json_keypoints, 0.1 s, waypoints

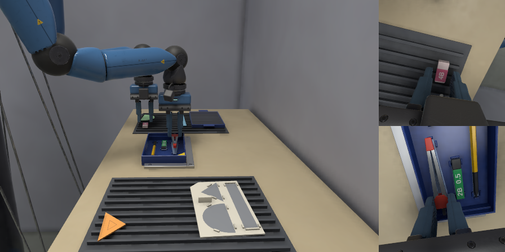R 471 20 38, 0 0 -100, -100 0 0, 21. L 364 186 40, 0 0 -100, -100 -5 0, 31. Base. Camera 472 -848 317, 5 96 -29, 100 -5 1
{"right": {"points": [471.5, 20.2, 158.4, 491.5, 19.9, 38.3, 450.7, 19.9, 38.5]}, "left": {"points": [363.5, 185.5, 159.6, 337.8, 184.3, 39.6, 389.2, 186.9, 39.6]}, "base": [0.0, 0.0, 0.000]}

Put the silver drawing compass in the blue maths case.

{"right": {"points": [470.9, 20.4, 146.4, 481.1, 20.0, 26.4, 461.1, 19.8, 26.4]}, "left": {"points": [363.3, 185.0, 149.6, 337.8, 184.1, 29.5, 389.2, 187.1, 29.6]}, "base": [0.4, -0.6, 0.000]}
